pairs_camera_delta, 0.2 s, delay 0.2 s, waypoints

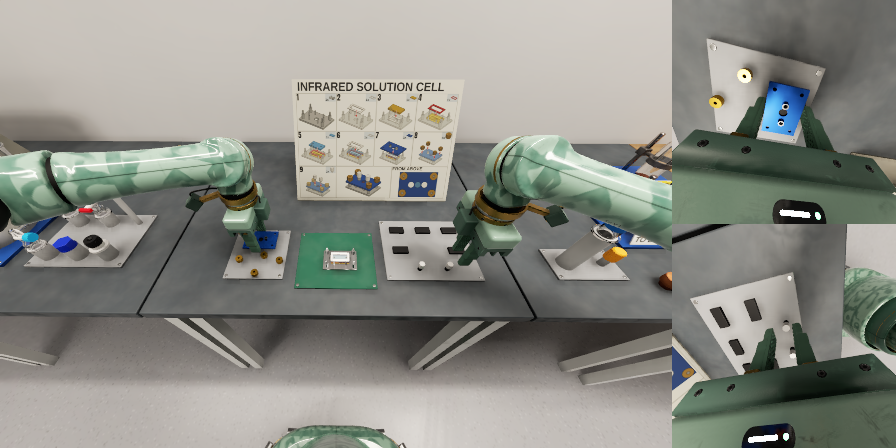R 254 59 471, 0 65 76, -1 76 -65, 24. L -184 32 552, 1 65 76, 1 -76 65, 50. Base. Head 1 49. Camera 461, 0 -66 -75

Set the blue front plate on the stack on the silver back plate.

R: rotation rx=-0.5 ry=-0.4 rz=+0.7 | L: position x=+32 y=-13 z=-29 rotation rx=+0.1 ry=+0.3 rz=+0.3 grip=-3 | base forward=+0 left=+0 turn_left=+0.0 | head pan=+0.4 tilt=-0.5
